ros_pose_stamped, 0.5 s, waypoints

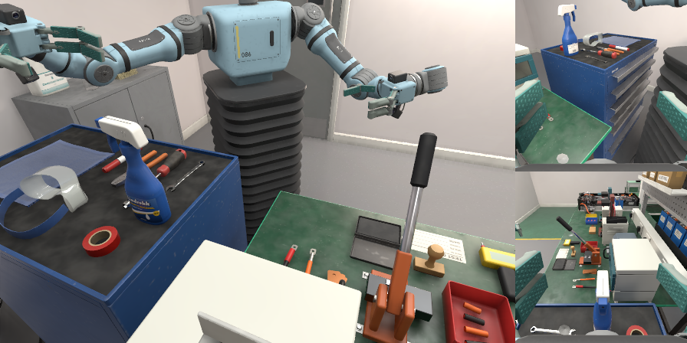R 461 -468 482, 69 68 -25, 70 -71 -1, 120. L 434 142 291, -13 -98 -14, -99 13 1, 120. Camera 1024 -350 580, -78 27 -57, 36 93 -5
right_pose: {position: {x: 0.4605, y: -0.4683, z: 0.4822}, orientation: {x: -0.731, y: -0.298, z: -0.567, w: 0.236}}
right_gripper: {position: 0.1199}
left_pose: {position: {x: 0.4338, y: 0.1424, z: 0.2907}, orientation: {x: 0.497, y: -0.567, z: 0.430, w: 0.496}}
left_gripper: {position: 0.1200}

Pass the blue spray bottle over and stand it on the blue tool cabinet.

right_pose: {position: {x: 0.4600, y: -0.4700, z: 0.4861}, orientation: {x: -0.730, y: -0.297, z: -0.569, w: 0.236}}
left_pose: {position: {x: 0.4339, y: 0.1425, z: 0.2907}, orientation: {x: 0.498, y: -0.568, z: 0.429, w: 0.496}}
